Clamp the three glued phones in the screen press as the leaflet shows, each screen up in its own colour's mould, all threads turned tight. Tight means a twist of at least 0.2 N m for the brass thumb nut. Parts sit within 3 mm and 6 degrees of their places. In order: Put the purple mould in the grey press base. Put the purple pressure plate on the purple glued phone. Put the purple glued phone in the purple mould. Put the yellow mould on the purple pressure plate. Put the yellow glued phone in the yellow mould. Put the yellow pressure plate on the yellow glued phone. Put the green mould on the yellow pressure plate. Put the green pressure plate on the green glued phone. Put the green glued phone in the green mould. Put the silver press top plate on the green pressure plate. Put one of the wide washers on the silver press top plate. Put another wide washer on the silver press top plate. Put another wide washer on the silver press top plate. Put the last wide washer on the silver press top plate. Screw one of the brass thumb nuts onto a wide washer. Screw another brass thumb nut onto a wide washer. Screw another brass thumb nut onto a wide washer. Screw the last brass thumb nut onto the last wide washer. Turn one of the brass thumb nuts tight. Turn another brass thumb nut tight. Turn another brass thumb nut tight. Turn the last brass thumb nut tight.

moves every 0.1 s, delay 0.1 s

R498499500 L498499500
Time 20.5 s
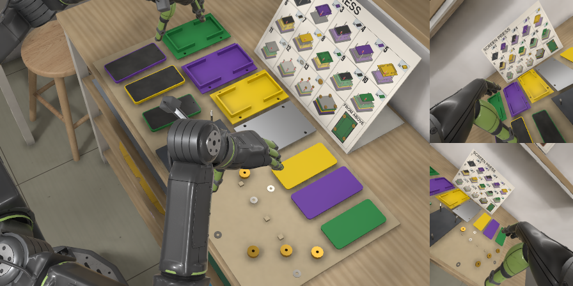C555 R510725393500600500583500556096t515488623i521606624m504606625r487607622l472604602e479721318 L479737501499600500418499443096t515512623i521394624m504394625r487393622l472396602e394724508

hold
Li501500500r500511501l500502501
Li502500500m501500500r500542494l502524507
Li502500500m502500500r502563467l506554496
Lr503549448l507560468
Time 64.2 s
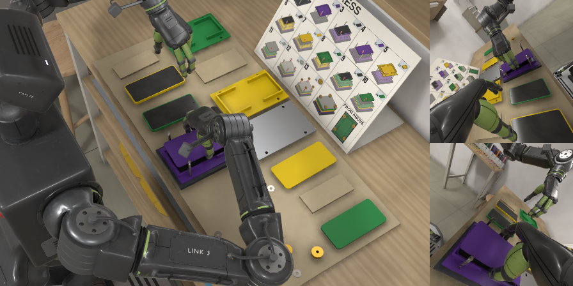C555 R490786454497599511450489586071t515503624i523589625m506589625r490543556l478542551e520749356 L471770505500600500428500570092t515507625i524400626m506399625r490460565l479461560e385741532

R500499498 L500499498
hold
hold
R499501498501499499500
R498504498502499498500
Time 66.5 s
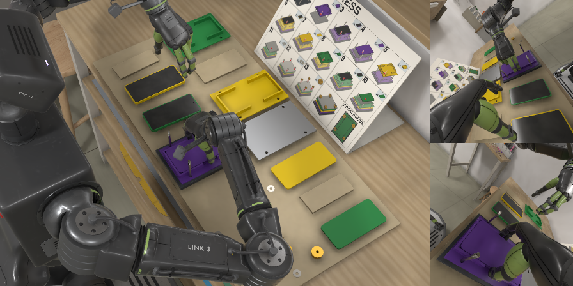C555 R491791453508599506449499586071t515504624i523589625m506589626r490543556l478542551e520749358 L471770505500600500428500570092t515507625i524400626m506399625r490460565l479461560e385741532

hold
Rt501514500i500493500m500493499
Rt500501500i500501500m500500501
Rt500498500i500502500m500502500
Rt500496500i500504500m500504500
Rt500494500i500506500m500506499r500499502l500499501
Rt500496500r501497503l501498505
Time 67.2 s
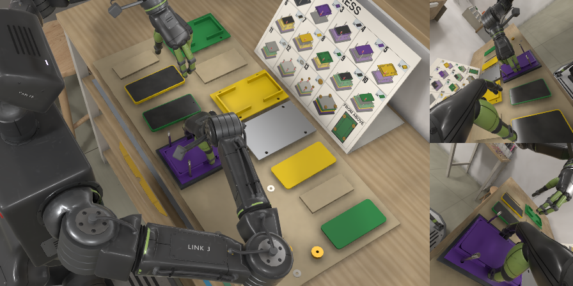C555 R491791453508599506449499586076t515501624i523592625m507592626r490543556l478542551e520749359 L471770505500600500428500570092t515507625i524400626m506399625r490460565l479461560e385741532

Rr500499505l500499503
Rr500499503l501498503
R500494499t500501500r500500502l501498503 L504499497500501500500
R500485499r500500502 L512501496500502500500
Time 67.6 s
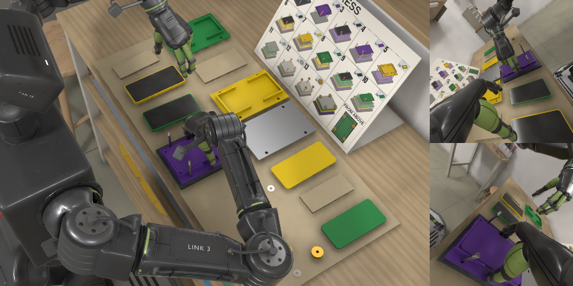C555 R491791453508599506449499586085t515496624i523597625m507596625r490541560l478540555e520749359 L471770505500600500428500570092t515507625i524400626m506399625r490460565l479461560e385741532

R500473499r500500502e504483503 L523503493501504499500
R500461499r500500502l500500502 L534504490501506498500
R504456494r500500502 L540506489501507498500
R512458485499502501500r500500502 L543507488501508498500
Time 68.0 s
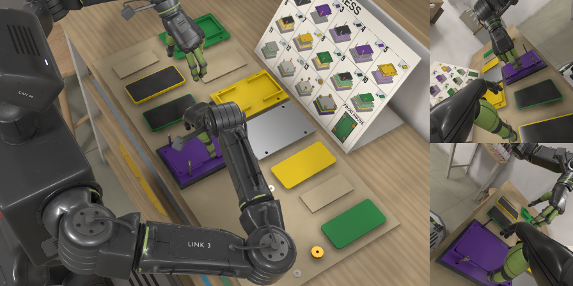C555 R491780453508599506449499586084t515498624i523597625m507597625r490541563l479538558e521742359 L481771502501600500433500574092t515507625i524400626m506399625r490460565l479461560e396744531

R522470475499505501500r500500502l500501501 L545506487502508498500
R529487467499506502500 L545506486502508498500
R533499463498506503500 L542507488502507498500
R534501462498507503500 L539511489501506498500
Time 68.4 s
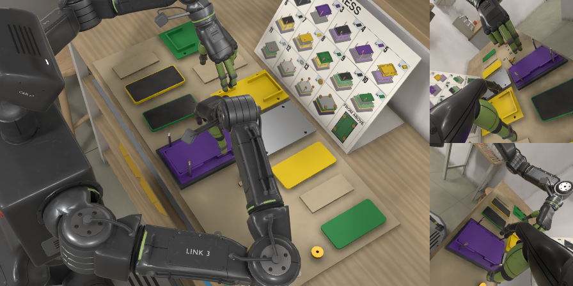C555 R500767444507600505454499589084t515498624i523597625m507597625r490541565l478539560e521737349 L501775497503600502442501582092t515507625i524400626m506399625r490460565l479461560e417746525

R534501462498507502500 L529513492501505498500
R534501463499507502500e489496465 L514515496
R532501465499507502500e488496467 L503512499
R531500466499507502500e489496474 L499505501500500499500
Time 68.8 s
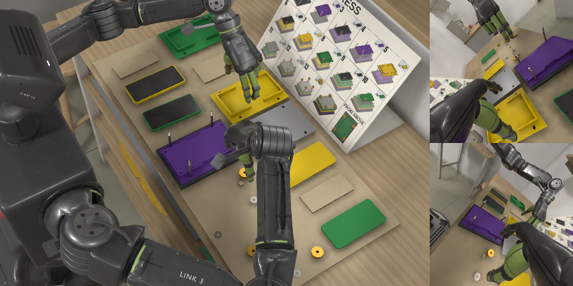C555 R515768426503600502463499593084t515498624i523597625m507597625r490541566l478539560e517736332 L514781494505600503449500586092t515507625i524400626m506399625r490460565l479461560e429747518

R527500471499506502500 L499500501
R519501479499504501500
R511500487499502501500
hold
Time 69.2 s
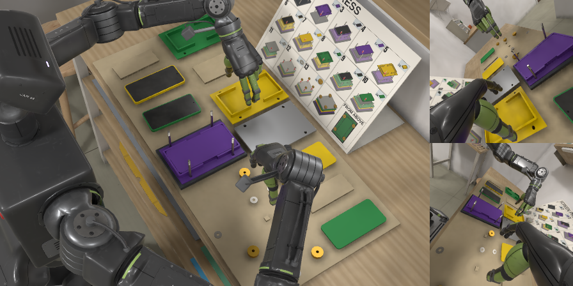C555 R527769413500600501472499596084t515498624i523597625m507597625r490541566l478539560e513735322 L514783494506600503449501586092t515507625i524400626m506399625r490460565l479461560e429748518

hold
L498499500
hold
R499499500
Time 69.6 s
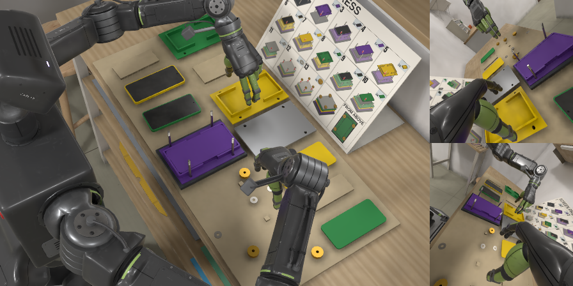C555 R528769412499600500472499596084t515498624i523597625m507597625r490541566l478539560e512735321 L514782494506600503449501586092t515507625i524400626m506399625r490460565l479461560e429748518

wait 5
R498499501 L498499501
hold
R498499501
hold
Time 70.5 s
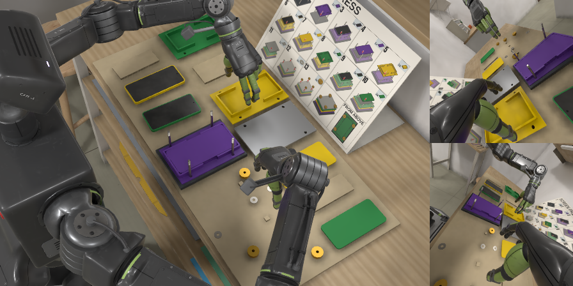C555 R528769412499600500472500596084t515498624i523597625m507597625r490541566l478539560e512735321 L514783494506600503449501586092t515507625i524400626m506399625r490460565l479461560e429748518

hold
L498506501e499499501
L498514501
L498519501501500499500
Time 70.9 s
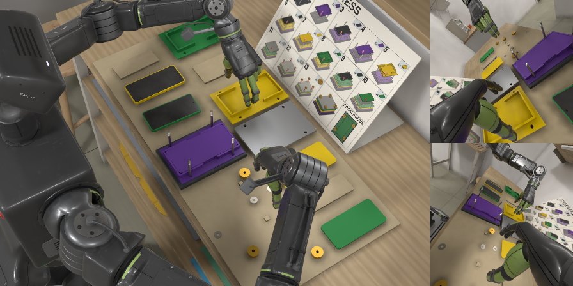C555 R528769412499600500472499596084t515498624i523597625m507597625r490541566l478539560e512735322 L514785494505600503449500586092t515507625i524400626m506399625r490460565l479461560e428748519

L498522500
L499518500
L499512500
L499506500
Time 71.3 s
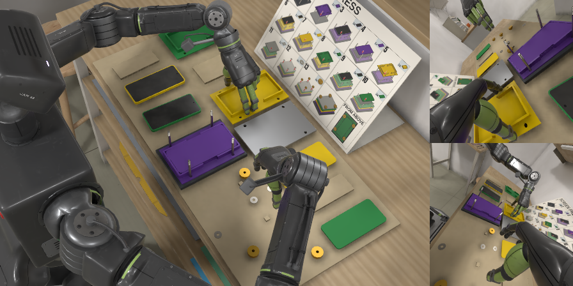C555 R528769412499600500472500596084t515498624i523597625m507597625r490541566l478539560e512735322 L514793494506600504449500586092t515507625i524400626m506399625r490460565l479461560e427752518

hold
hold
Lt500496500i500506500m500506500
Lt500490500i500512500m500512500
Lt500490500i500511500m500507501
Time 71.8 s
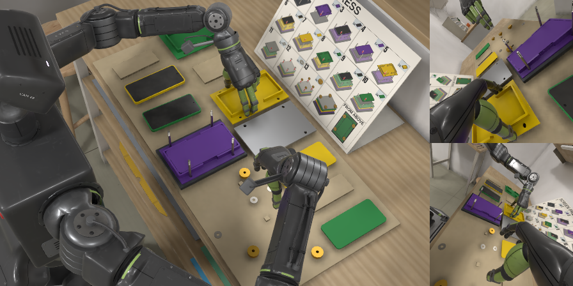C555 R528769412499600500472500596084t515498624i523597625m507597625r490541566l478539560e512735321 L514794494506600504449500586090t515506625i524401626m506401625r490460565l479461560e427753518

Lt500491499i500511500m500496500
Lt500494501i500502501m500504500
Lt501478501i499510501m500514499r500499498l500500498
Lt502462497i498519500m499522497r500500497l500500497
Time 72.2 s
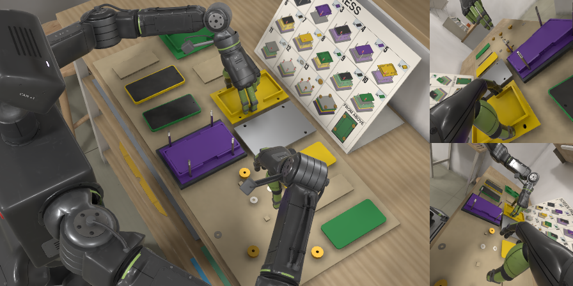C555 R528769412499600500472500596084t515498624i523597625m507597625r490541566l478539560e512735321 L514794494506600503449500586078t515500624i524407625m507405625r490460565l479461560e427753518

Lt502458496i498522500m499521497r500500497l501500497
L499498500t503457494i499523499m499522496r500500497l501499497
L499490501r500500497
L499478500r500500497l500500498
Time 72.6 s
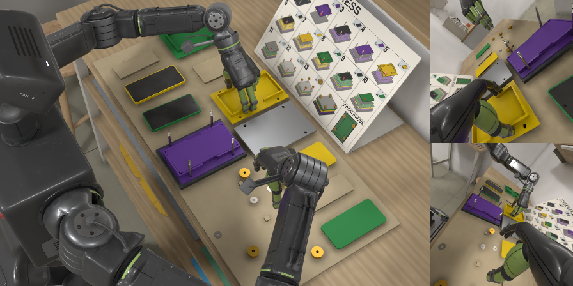C555 R528769412499600500472499596084t515498624i523597625m507597625r490541566l478539560e512735322 L513794494506600503449500586075t515498625i523408626m506408625r490460562l479461556e427753518

L498462500r500499497l500500498
L497451498
L492450490t502458494r500499498l500499498
L485456479e496482507
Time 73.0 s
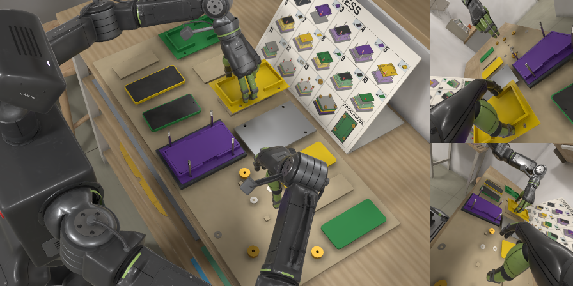C555 R528769412499600500472500596084t515498624i523597625m507597625r490541566l478539560e512735321 L513780494506600504449500586075t515498625i524408626m506408625r490459558l479460553e428747519

L476473468
L471490460r499499499l500499499
L468498457
L468499456
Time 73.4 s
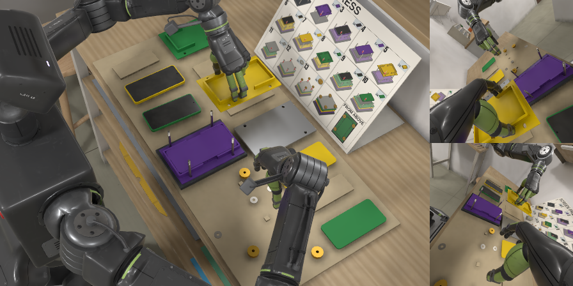C555 R528769412499600500472499596084t515498624i523597625m507597625r490541566l478539560e512735321 L506768484506600504449500586075t515498625i524408626m506408625r490459557l479459552e424743523

L469499456r500499499
L469499456
L469499457e500500500
L472500462500500499500
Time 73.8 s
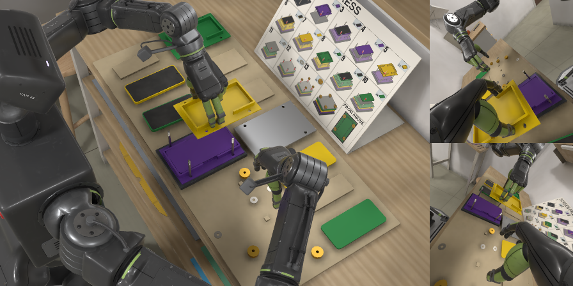C555 R528769412499600500472500596084t515498624i523597625m507597625r490541566l478539560e512735322 L490768461506600504449500586075t515498625i524408626m506408625r490458556l478458551e421746523

L480505473
L488510485
L495506494
hold
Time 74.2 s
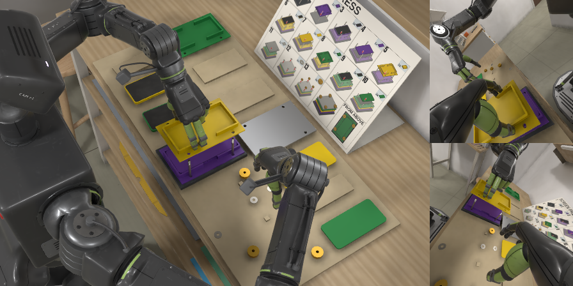C555 R528769412499600500472499596084t515498624i523597625m507597625r490541566l478539560e512735322 L482771449507600504449500586075t515498625i524408626m506408625r490457556l478458551e422747523

L499498500
hold
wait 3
L500500500
L501501499
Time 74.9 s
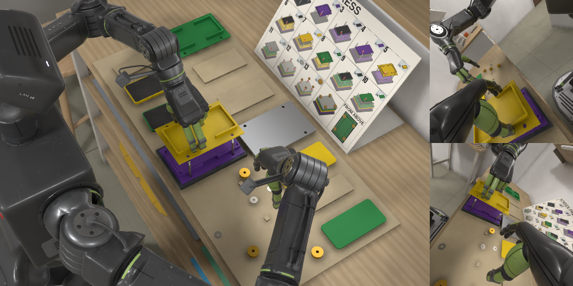C555 R528769412499600500472500596084t515498624i523597625m507597625r490541566l478539560e512735322 L482771449507600503449501586075t515498625i524408626m506408625r490457556l478458551e422747523

L500502499
L499502500
L499502500t501458494m500522497r500499500
L499501500
